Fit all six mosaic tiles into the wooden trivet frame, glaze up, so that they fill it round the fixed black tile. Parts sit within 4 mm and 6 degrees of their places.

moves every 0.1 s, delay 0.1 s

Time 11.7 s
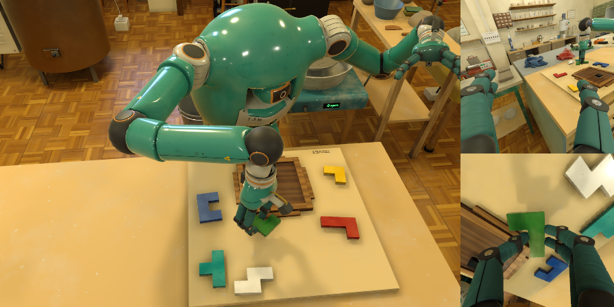C546 R513670365499600500436500423022t500479645i512518646m488518646e445629391 L626629445466507406409523534126t500575645i512426647m488426647e639685546

R501496517501460500500
R501496516501460500500e496492502
R501497516501460500500e495487503
R501497517501459500500
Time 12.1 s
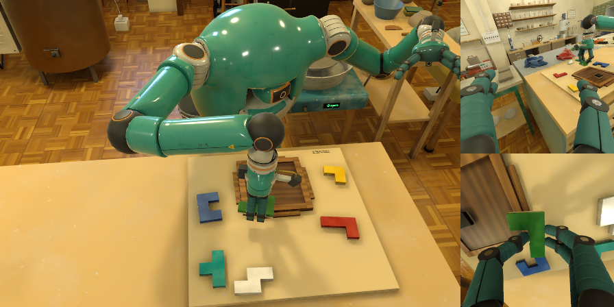C546 R513669372499600500491500400022t500479645i512518646m488518646e444628391 L626629445466507406409523534126t500575645i512426647m488426647e639685546

R502497517501459500500
R501498517501460500500
R502498517501460500500
R501499516501460500500
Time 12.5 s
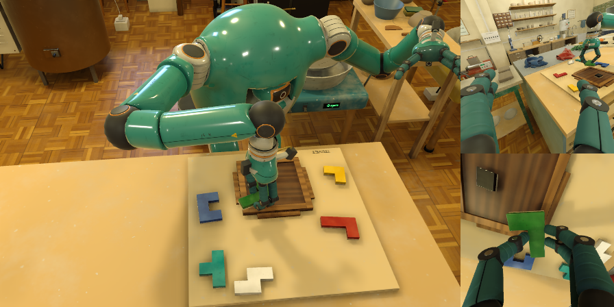C546 R514667379499600500551500414022t500479645i512518646m488518646e443627392 L626629445466507406409523534126t500575645i512426647m488426647e639685546

R501499517502460500500e500500500
R501499517502460500500e499490501
R502499516501460500500e498491502
R502499517501460499500e500497501
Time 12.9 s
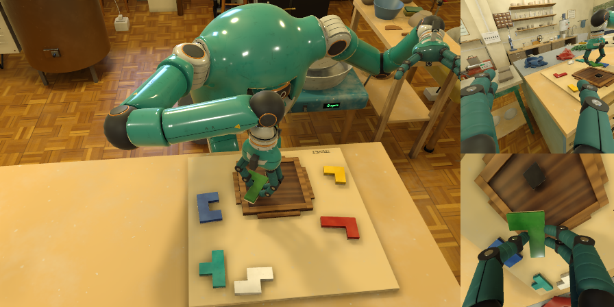C546 R515667386498600500588502452022t500479645i512518646m488518646e443626392 L626629445466507406409523534126t500575645i512426647m488426647e640685546

R502498517501460499500e502503499
R501500516501460500500e501503499
R501500516501459500500
R502499517501459500500
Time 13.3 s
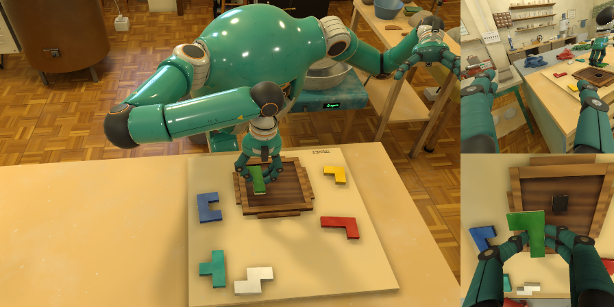C546 R515667394499600500598501518022t500479645i512518646m488518646e443626392 L626629445466507406409522534126t500575645i512426647m488426647e640685546

R501502517501460500500e504500499
R501501517501460500500e501492500
R501501517501460500500
R502502517501460500500
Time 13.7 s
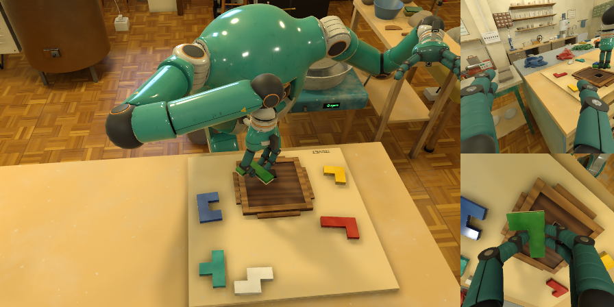C546 R516667401499600500570501572022t500479645i512518646m488518646e444625392 L626629445466507406409523534126t500575645i512426647m488426647e640685546

R502503516501460500500
R501503514501464500500
R501505513501468500500
R501508510501475500500
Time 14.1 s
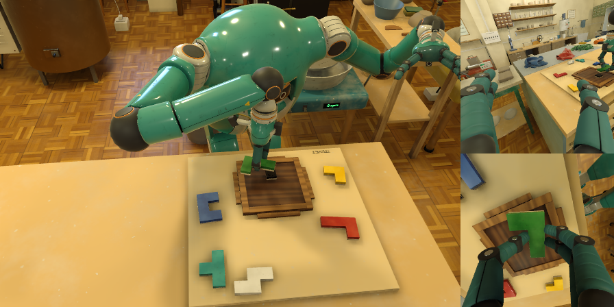C546 R517668408499600500518500598022t500479645i512518646m488518646e447627391 L626629445466507406409523534126t500575645i512426647m488426647e640685546

R501509507500483500500e503504499
R500506504500491500500
hold
hold
